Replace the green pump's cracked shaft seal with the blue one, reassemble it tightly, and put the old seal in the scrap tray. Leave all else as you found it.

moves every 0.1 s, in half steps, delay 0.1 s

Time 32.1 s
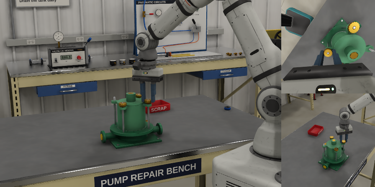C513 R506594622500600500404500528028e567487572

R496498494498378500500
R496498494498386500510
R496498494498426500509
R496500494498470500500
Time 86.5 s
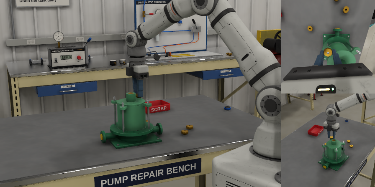C513 R495593645500600500552500415028e557499587

R500498500500380500500
R500498502500378500500
R498498502500378500500
R498498502500380500500
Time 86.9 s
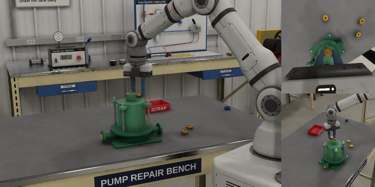C513 R496593645500600500599500484028e558498586

R496498502500380500500
R496498502500380500500
R494498502500378500500
R494498500500378500500
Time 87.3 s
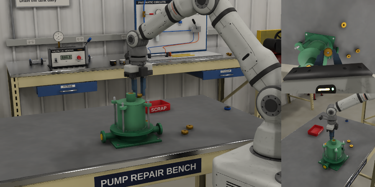C513 R496593645500600500576500565028e558498586

R492498500500380500500
R492498498500380500500
R492498498500378500500
R492498496500378502500
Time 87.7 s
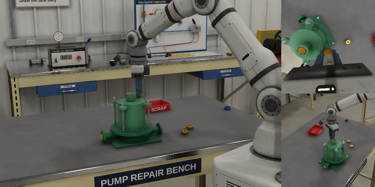C513 R497593646501600500488500599028e558499587

R492498496498380502500
R492498494498380500500
R492498494498378500500
R494498492498378500500
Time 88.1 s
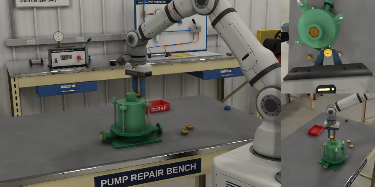C513 R496593646500600501423500564028e558499587

R494498492498380500500
R496498492498380500500
R496498492498386500510
R498498492498428498509
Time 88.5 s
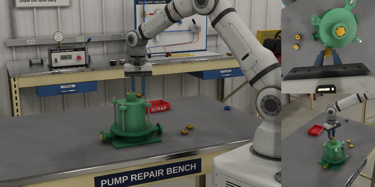C513 R496593646500600501404500472028e558498587

R498498492498472498500
hold
R500500502500508500500
R502500500500548500500
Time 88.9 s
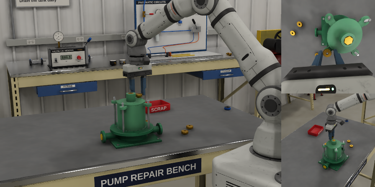C513 R495593645500600500412500452037e557499586

R502500498500592502500
R500500500500616502500
R500500500500620500500
R500500500500620500500
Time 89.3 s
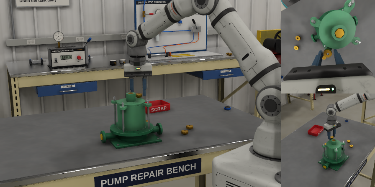C513 R496593646500600500401500516037e558498586

R500500500500620500500
R500498500500620500500
R500498500500620500500
R500500500500620500500
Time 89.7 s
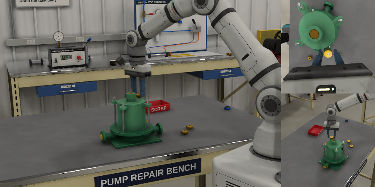C513 R495593646500600500449500586037e557499587

R500500500500620500500
R500500500500620500500
R500500500500618500500
R500500498500618500500
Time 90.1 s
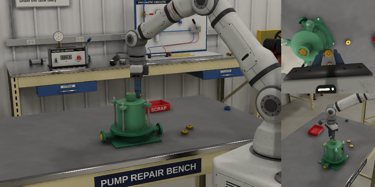C513 R495593646500600500522500598037e557499587

R502500500500620500500
R500498500500620500500
R500498500500620502500
R500500498502620500500
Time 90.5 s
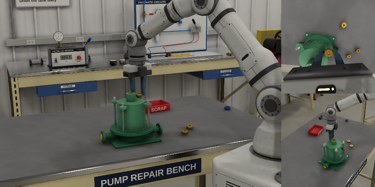C513 R496593646500600500589500546037e557499587

R502500500500620500500
R500500500500620500500
R500500500500620500500
R500500498500620500500
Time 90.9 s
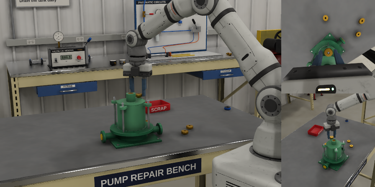C513 R496593646500600500592500462037e557499587

R500498500500612500481
R500498500502572500500
R500500500
R500500498500504500500
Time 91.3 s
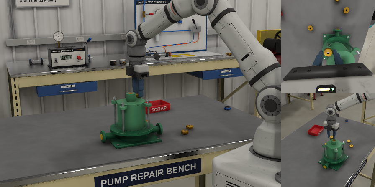C513 R495593646500600500542500409029e557499586

hold
hold
R500500498500452500500
R500500498500402500500
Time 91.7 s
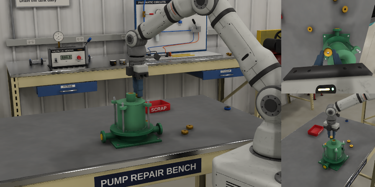C513 R495593646500600500552500414028e557499586

R500500500498380500500
R500500500498380500500
R500500500500382500500
R498500502500380500500
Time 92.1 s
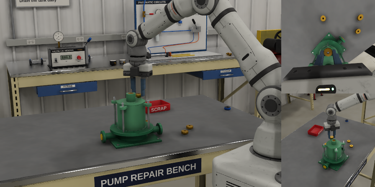C513 R496593645500600500599500484028e558498586

R498500502500380500500
R496500502500380500500
R496500502500380500500
R494500500500380500500
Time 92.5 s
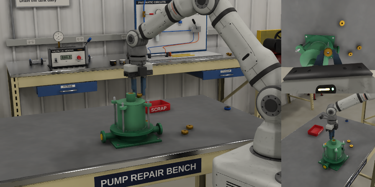C513 R496593645500600500576500565028e558498587

R494500500500380500500
R492500500500380500500
R492500498500380500500
R492500498500380502500
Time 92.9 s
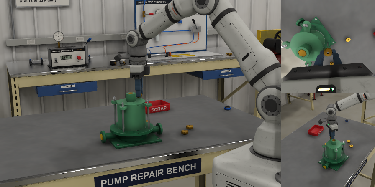C513 R497593646501600500499500600028e558499587

R492500496500380502500
R492500496498380502500
R492500494498378500500
R494500494498378500500
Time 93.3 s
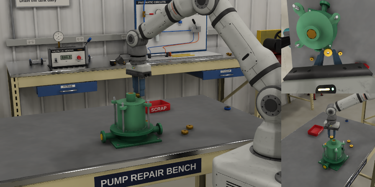C513 R496593646500600501423500564028e558498587

R494500494498380500500
R494500492498380500500
R496500492498380500500
R496500492498388500510
